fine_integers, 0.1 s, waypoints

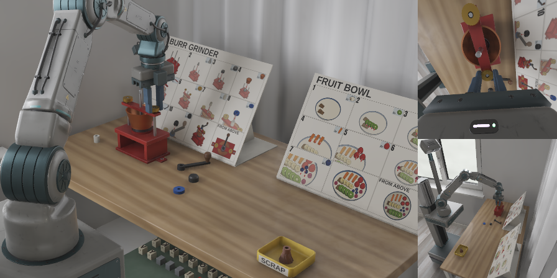R 599 268 158, 0 0 -100, 99 -12 0, 25. Camera -545 -1069 858, 65 64 -41, 70 -71 1
59898,26818,15774,23486,20812,4,2504

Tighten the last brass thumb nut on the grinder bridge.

59895,26881,15870,25374,18469,132,1703
